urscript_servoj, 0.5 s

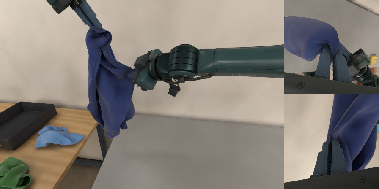R joints 116 19 -104 97 -122 29 21, 550 113 671, 62 69 -38, -73 32 -61, 4. L joints 125 39 -83 63 115 -95 37, 542 216 816, 36 -43 -83, -5 -89 45, 6. Torso joints 501. Base. Head 9 29. Camera 120 14 831, 87 13 -48, 15 -99 0
servoj([2.0306, 0.3340, -1.8103, 1.7007, -2.1208, 0.5013, 0.3731]) # right
rq_move(246) # right
servoj([2.1850, 0.6752, -1.4428, 1.0924, 2.0049, -1.6661, 0.6422]) # left
rq_move(240) # left
set_torso([0.501])
set_base([0.000, 0.000, 0.0000])
set_head([0.1507, 0.4991])

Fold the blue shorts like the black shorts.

servoj([2.1713, 0.4035, -1.7774, 1.5802, -1.3461, 0.6310, -0.4587]) # right
rq_move(241) # right
servoj([2.1475, 0.7347, -1.4291, 1.1914, 2.0067, -1.6047, 0.6630]) # left
rq_move(243) # left
set_base([0.000, 0.000, -0.0001])
